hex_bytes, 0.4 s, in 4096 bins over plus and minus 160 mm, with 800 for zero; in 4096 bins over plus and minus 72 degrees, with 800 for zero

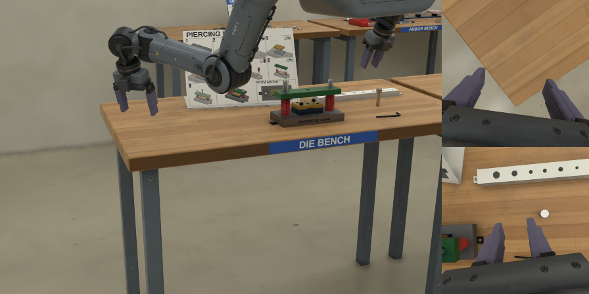R 517 396 2043, -18 91 38, 91 1 42, 38. L -245 450 1664, 12 97 22, 89 -1 -45, 94. Base. Camera 566, 0 32 95, 100 1 0

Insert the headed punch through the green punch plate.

7C6ACC9BD70E8049EC98D800800800800800800000800800800
